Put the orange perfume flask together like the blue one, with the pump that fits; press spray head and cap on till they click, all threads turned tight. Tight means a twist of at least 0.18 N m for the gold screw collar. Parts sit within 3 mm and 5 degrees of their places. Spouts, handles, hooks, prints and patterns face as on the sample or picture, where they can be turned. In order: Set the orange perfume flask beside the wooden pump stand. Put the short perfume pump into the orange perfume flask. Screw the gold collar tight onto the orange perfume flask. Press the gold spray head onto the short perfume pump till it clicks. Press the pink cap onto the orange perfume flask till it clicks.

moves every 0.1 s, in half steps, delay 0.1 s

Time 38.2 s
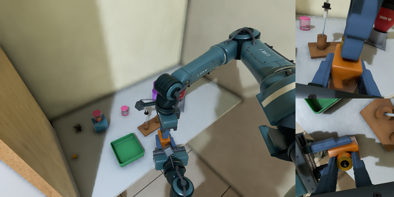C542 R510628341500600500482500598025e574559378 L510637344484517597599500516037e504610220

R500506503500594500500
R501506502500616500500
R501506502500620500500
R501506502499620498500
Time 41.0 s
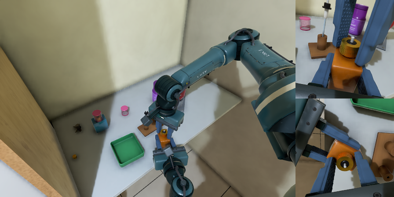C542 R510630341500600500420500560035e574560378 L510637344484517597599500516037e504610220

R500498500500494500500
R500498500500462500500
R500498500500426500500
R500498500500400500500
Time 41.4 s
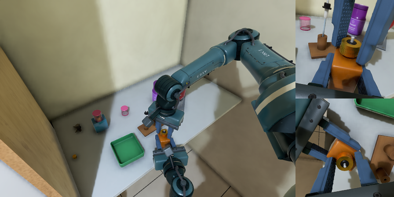C542 R510629341500600500411500546035e574560378 L510637344484517597599500516037e504610220

R501498502500390500500
R501498502500386500500
R500498500500386500500
R498498501500386500500
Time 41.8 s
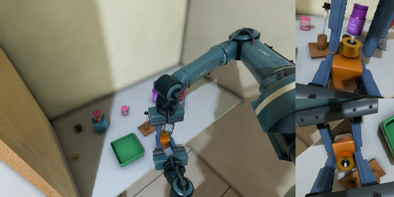C542 R510629341500600500405500469035e574560378 L510637344484517597599500516037e504610220

R500500500498386501500
R500500500498386501500
R500500500500386500500
R500500500501386502500
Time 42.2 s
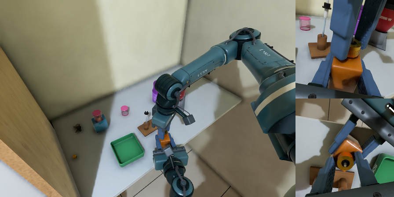C542 R510629341500600500458500409035e575560378 L510637344484517597599500516037e504610220

R500500500501386502500
R500500500500386500500
R500500500500386500500
R500500500500386500500
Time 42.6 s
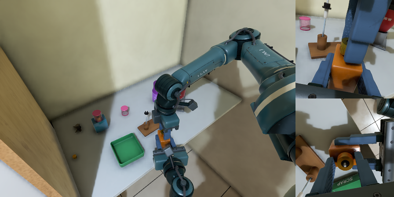C542 R510629341500600500538500407035e575560378 L510637344484517597599500516037e504610220

R500500500500386500500
R500500500500386500500
R500500500500386500500
R500500500501384502500
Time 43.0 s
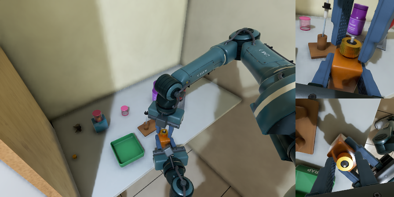C542 R510629341500600500594500465035e574560378 L510637344484517597599500516037e504610220

R500500500500384500500
R500500500500386500500
R500500500500386500500
R500500500500386500500
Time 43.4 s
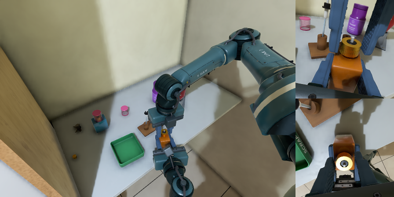C542 R510629341500600500589500545035e574560378 L510637344484517597599500516037e504610220

R500500500500386500500
R500500500500386500500
R500500500500388500500
R500500500500394500500
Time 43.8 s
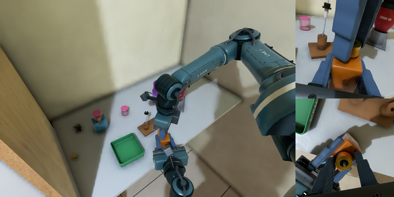C542 R510629341500600500528500596035e575560378 L510637344484517597599500516037e504610220

R500502500500408500465
R500500500500444500500
R500500500500478500500
hold
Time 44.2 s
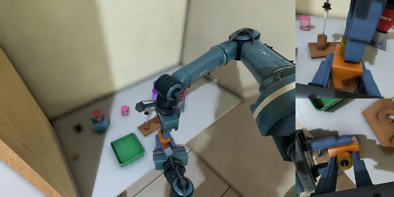C542 R510629341500600500475500597025e574560378 L510637344484518597599500516037e504610220

hold
hold
R498500501500548500500
R498500501500596500500
R498500501500620500500
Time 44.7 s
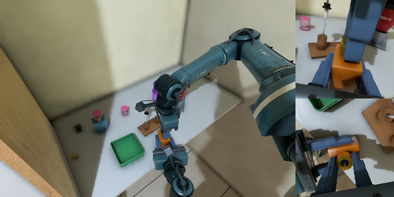C542 R510629341500600500486500599025e574560378 L510637344484518597599500516037e504610220

R500500500500620500500
R501500502500620500500
R501500502500620500500
R500500503502620499500
